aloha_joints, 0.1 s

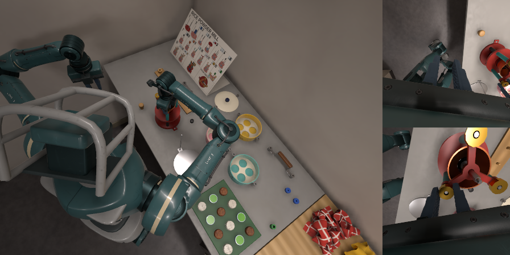R joints 90 13 -83 94 -90 97 164, 423 12 190, 0 0 -100, 99 12 0, 27. L joints 119 72 -86 128 117 -108 -74, 301 281 311, 0 0 -100, 71 -70 0, 25. Torso joints 385. Base. Camera 9 -249 1020, 42 13 -90, 46 -88 9
[2.069, 1.264, -1.496, 2.241, 2.045, -1.893, -1.287, 0.23, 1.564, 0.225, -1.445, 1.639, -1.567, 1.694, 2.861, 0.24, 0.385, 0.000, 0.000, 0.000]

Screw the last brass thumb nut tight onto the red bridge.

[2.069, 1.264, -1.496, 2.241, 2.045, -1.893, -1.287, 0.23, 1.563, 0.227, -1.445, 1.638, -1.568, 1.694, 2.744, 0.33, 0.385, 0.000, 0.000, 0.000]
